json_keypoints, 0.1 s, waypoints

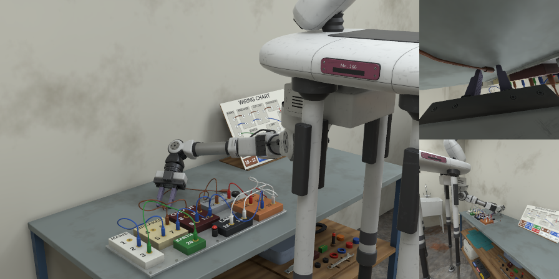R 771 91 16, -39 64 -66, -85 -52 -1, 32. Base. Camera -566 1093 772, 70 -65 -30, -68 -73 -2
{"arm": {"points": [817.6, 13.7, 94.6, 792.7, 104.5, 15.8, 748.9, 77.5, 15.3]}, "base": [0.0, 0.0, 0.000]}

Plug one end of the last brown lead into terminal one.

{"arm": {"points": [817.2, 14.1, 93.1, 779.4, 96.4, 13.7, 762.0, 85.7, 13.5]}, "base": [0.0, 0.5, 0.000]}
